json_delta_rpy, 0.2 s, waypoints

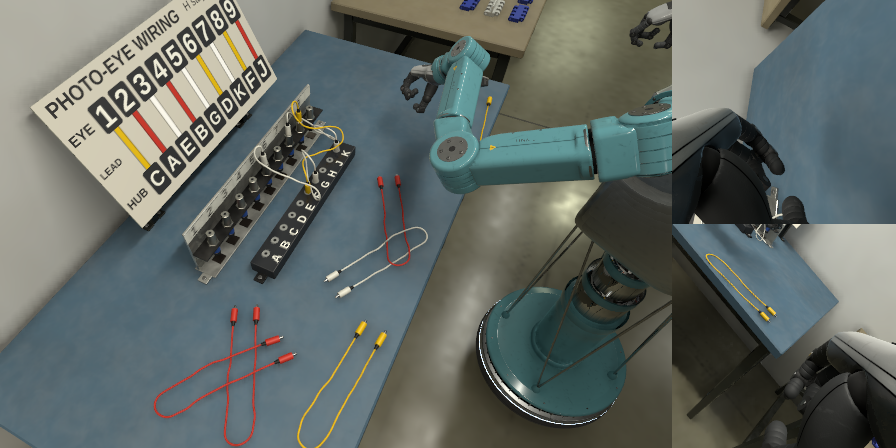R 387 -321 193, 0 0 -100, 70 72 0, 14, tips 17 26 106, 17 67 108, 6 44 74. L 573 294 124, 4 40 -92, -99 12 1, 14, tips 18 -27 107, 18 -68 108, 6 -43 74. Base. Camera -172 931 909, 52 -29 -80, -50 -87 0

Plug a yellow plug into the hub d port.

{"right": {"position": {"x": -1.0, "y": 0.4, "z": 0.1}, "rotation": {"roll": 0.2, "pitch": 0.1, "yaw": -0.3}, "thumb": {"thumb_x": -0.2, "thumb_y": -0.2, "thumb_z": -0.1}, "index": {"index_x": -0.4, "index_y": -0.7, "index_z": -0.1}, "middle": {"middle_x": 0.0, "middle_y": 0.0, "middle_z": -0.7}}, "left": {"position": {"x": -4.9, "y": -89.3, "z": -20.0}, "rotation": {"roll": -21.0, "pitch": 2.2, "yaw": 17.1}, "grip": 0.14, "thumb": {"thumb_x": -0.1, "thumb_y": -0.5, "thumb_z": 0.0}, "middle": {"middle_x": 0.0, "middle_y": 0.0, "middle_z": 0.1}}, "base": {"forward": -0.2, "left": 0.7, "turn_left": 0.0}}
